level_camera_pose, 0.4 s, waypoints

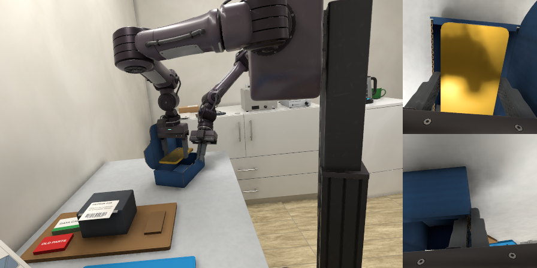R -41 356 951, -24 77 -60, 93 0 -37, 3. L -129 306 888, 0 100 0, -93 0 37, 74. Base. Camera 1227, -3 26 97, 100 10 0
R490589488476577440593500463003 L468577472500600500407500537074 B500500500

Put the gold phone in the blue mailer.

R490589488476577440593500463000 L470590478500600500407500537061
